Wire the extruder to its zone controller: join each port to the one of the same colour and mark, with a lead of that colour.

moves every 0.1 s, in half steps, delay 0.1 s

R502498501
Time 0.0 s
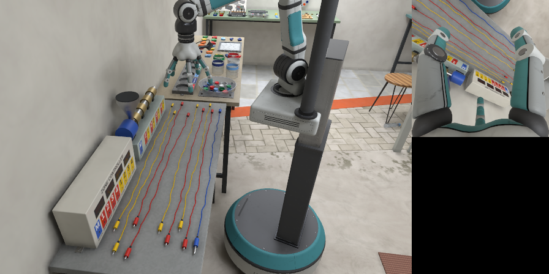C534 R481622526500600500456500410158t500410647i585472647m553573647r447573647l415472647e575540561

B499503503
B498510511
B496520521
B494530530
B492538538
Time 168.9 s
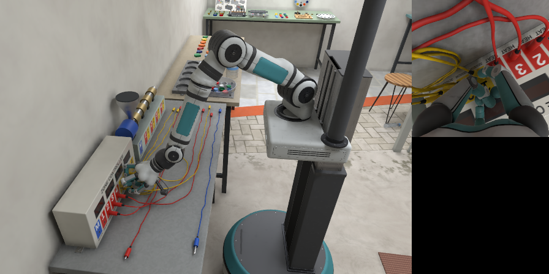C534 R423711466425566492434425493038t500528600i505498642m516522607r483521607l484500647e516580489

Rl521499488
Ri484507487l520498489
Ri484508487l520497489
R496494501
R492494502
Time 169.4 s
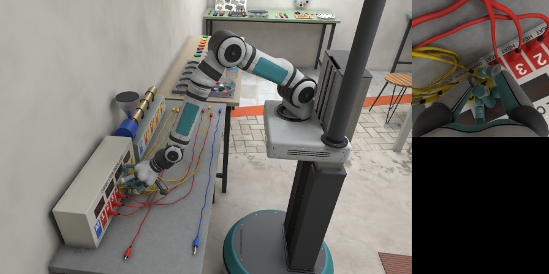C534 R423711466425566492434425493038t500528600i505498642m516522607r483521607l484499647e516580489

R488494503
R484494504
R484492504
R488494503
hold
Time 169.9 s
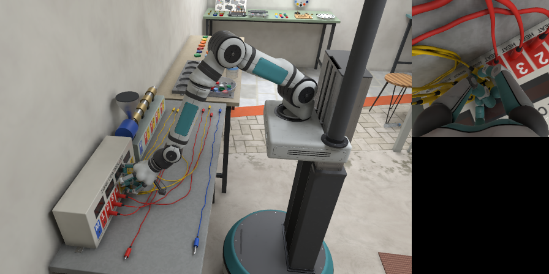C534 R422711467425566493435424493038t500528600i506498642m516522607r483520607l485499646e515581489

hold
hold
R492494502498502499500
R492494502498506500500
R492496502499508504500
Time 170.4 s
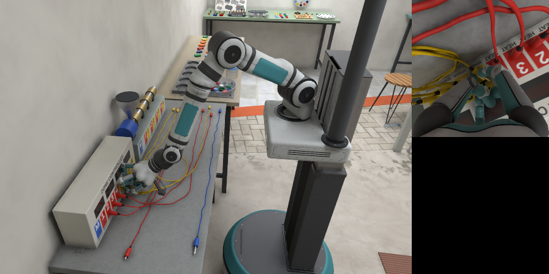C534 R422711467424565494436424494038t500528600i506498642m516522607r484520607l486499646e515581488

R494496501498508507500
R494496501498508507500
R495496503499510506500
R495494503499508506500
R497494503499506506500
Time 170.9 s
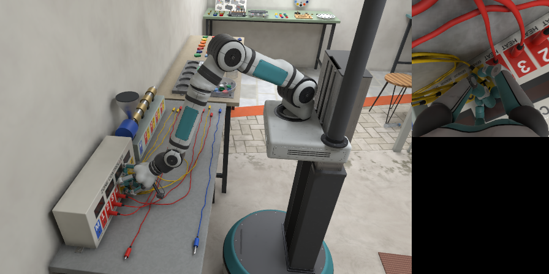C534 R421711467421561499439421499038t500528600i506497642m516522607r483521607l486498646e515583486

hold
hold
hold
hold
Ri510497501l490497500
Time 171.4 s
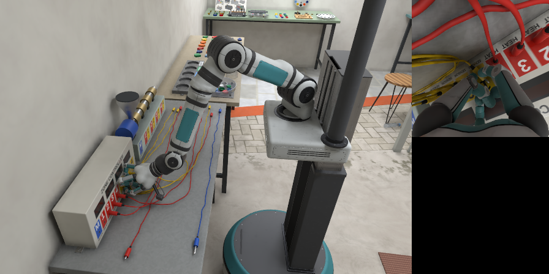C534 R421711467419559501441419500038t500528600i506498642m516522607r483521607l486498646e515583485

hold
Ri510497500l490497500
Ri510497500l490497499
Ri510498499l488495501
Ri511497500l485493504
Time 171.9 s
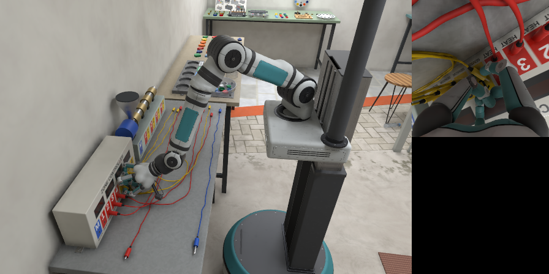C534 R420710467419559501441419500038t500528600i513495639m516522607r483521607l481498641e515583485

Ri515497504l484492507
Ri521495509l489492506
Ri521495508l494492505
Ri519496507l499491504
Ri518496507l501491503
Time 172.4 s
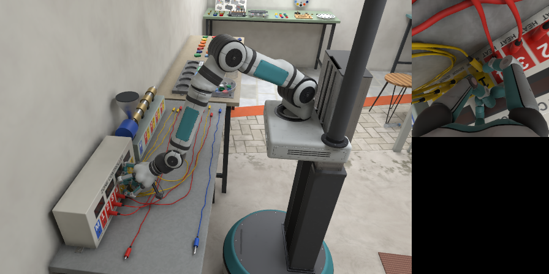C534 R421709467419559500441419500038t500528600i522493641m516522607r483521607l478496645e516582485

Ri514497506l501491503
Ri510498505l499491503
Ri507498505l496492503
Ri504497504l493494502
R498508500i503496504l491497500
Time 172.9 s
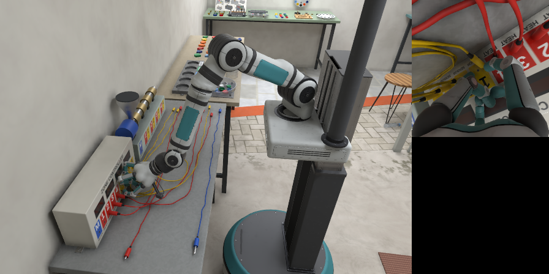C534 R421709467419559500441419500038t500528600i521494643m516522607r483521607l480493647e516582485

R499508502500504498500i505495505l489500499
R505508503501508496500i508493505l489502499
R513508503500510492500i511491505l489502499
R525510502500514484500i513490504l491500501
R533508502500516482500i514490502l494496504
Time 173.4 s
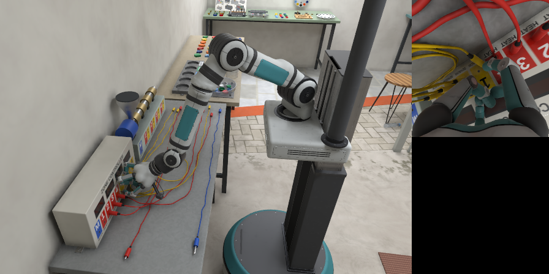C534 R423710467424565505436424504038t500528600i523491646m516522607r483521607l473500643e517581484

R529506499498512484500i511493500l504492504
R518504500500508490500i502500498l514490501
R511502501i495504498l514489500
R506500501500502498500i492506500l507498499
R504498501l499503500
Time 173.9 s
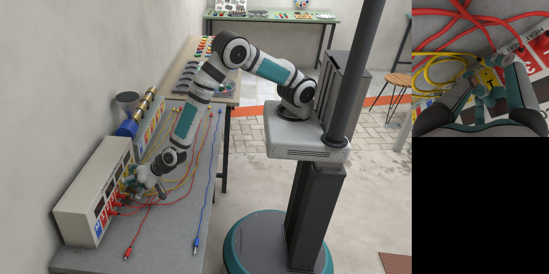C534 R427711467430571509430429509038t500528600i527490645m516522607r483521607l483488646e519579483

Ri495503501l496505500
Rl496503500
hold
hold
hold
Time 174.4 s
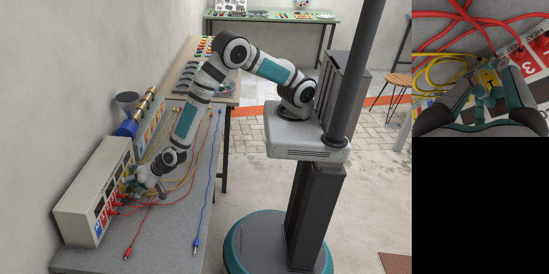C534 R427711467430571509430429509038t500528600i522492646m516522607r483521607l479493646e519579483

hold
hold
hold
hold
hold
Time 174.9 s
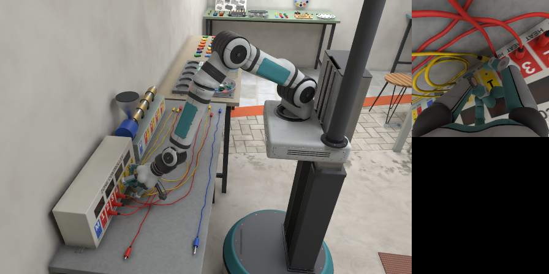C534 R427711467430571509430429509038t500528600i522492646m516522607r483521607l479493646e519579483

hold
hold
hold
hold
hold
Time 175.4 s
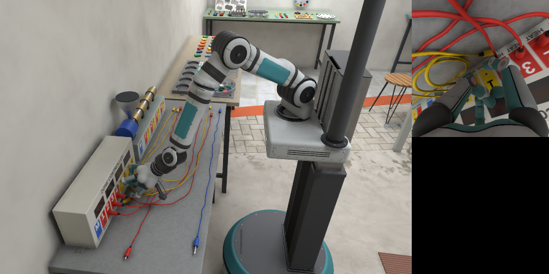C534 R427711467430571509430429509038t500528600i522492646m516522607r483521607l479493646e519579483

hold
hold
R502500501500494500500
R504502499500488500500
R503506497500480500500
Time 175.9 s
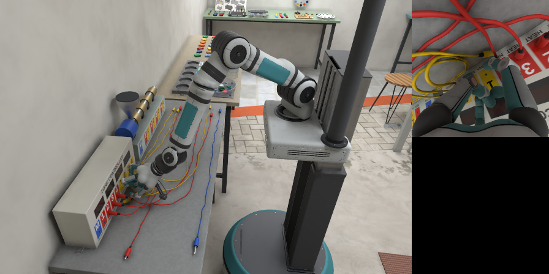C534 R428712466430571506429429506038t500528600i522492646m516522607r483521607l479493646e518579484

R502510493498474500500
R504512493498470500500
R502512493500468500500
R498514492500468500500
R496516491498470500500
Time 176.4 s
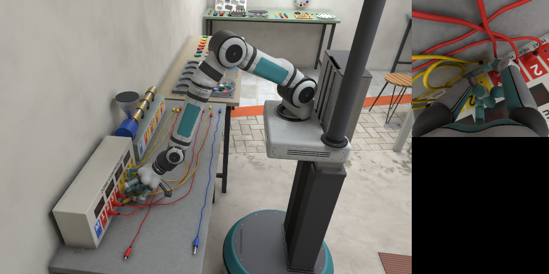C534 R428715464431571487430429487038t500528600i521493646m516522607r483521607l479494646e516581489

R495516495498480500500
R498514499500490500500
R500510500500494500500i500500501
R500506500
hold
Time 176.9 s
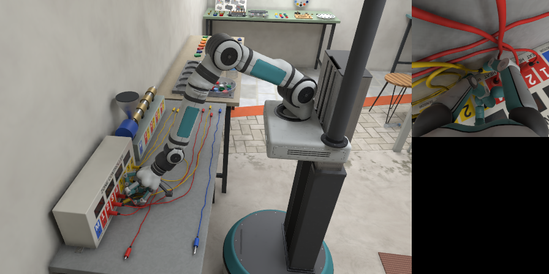C534 R427718462433571480432430479038t500528600i520494646m516522607r483521607l479495646e513583490

Ri502497502
R499504502i503496502
Ri504494502
Ri505493502
R500504500494500499500i505491503l500498501
R500506502491500498500i506490503
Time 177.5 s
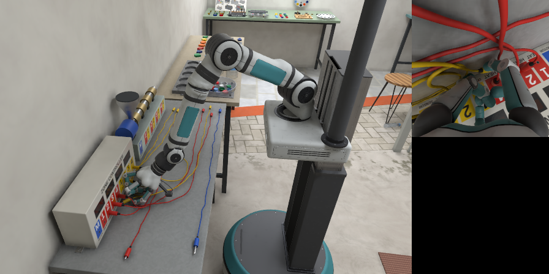C534 R427718462432571479432429481038t500528600i520494646m516522607r483521607l479495646e513583491

R500506502491500498500i507490503
R500506502491500498500i507490504l499497501
Ri508491504l498496501
Rl497494501
Ri509493504l498496501
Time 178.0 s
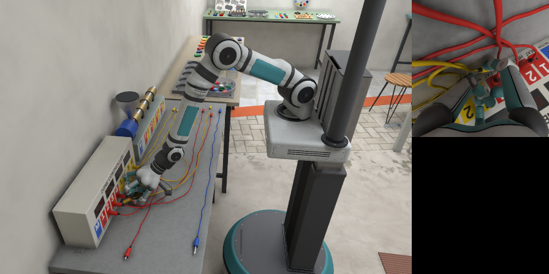C534 R426718463433570476431429484038t500528600i521492647m516522607r483521607l479495646e513583492

Ri509494504
Ri493502501l511501500
Ri490503500l511500500
R500508500
Ri496499500l501497501
Ri503497503l494496503
Ri506497504l490495505
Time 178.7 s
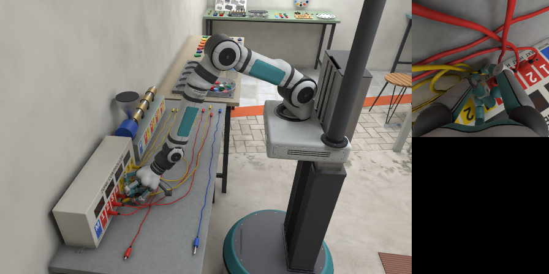C534 R426719462433570475431429484038t500528600i513497647m516522607r483521607l489498646e512584492

Ri507497505l488495505
hold
R500504502500500498500
hold
hold
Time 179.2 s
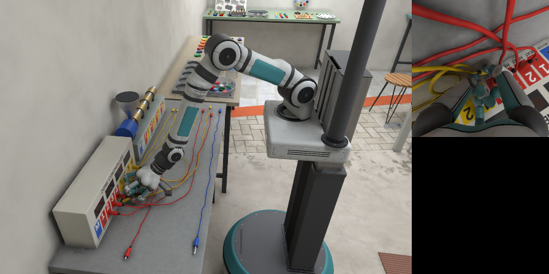C534 R427718462434571475431429485038t500528600i515498650m516522607r483521607l485498647e512584492

Ri491500496l510501497
Ri484502491l520504487
hold
Ri489499494l515501490
Rl512499493
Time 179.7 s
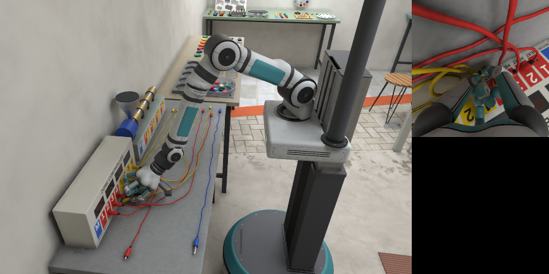C534 R426719462434571475431430484038t500528600i512500647m516522607r483521607l491501644e512584492

Ri490498495l512498494
Rl511498494
hold
hold
R504498501500502500500
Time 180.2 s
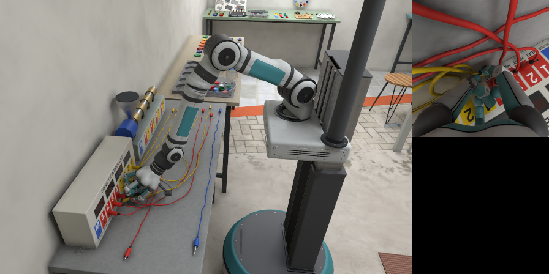C534 R426719462434571475431430484038t500528600i512499647m516522607r483521607l491500645e512584492

R509498502500504502500
R515496501500508502500
R518494500502512500500
R520490499502516501500l508499495
R522490499502518501500i492501496l507499496
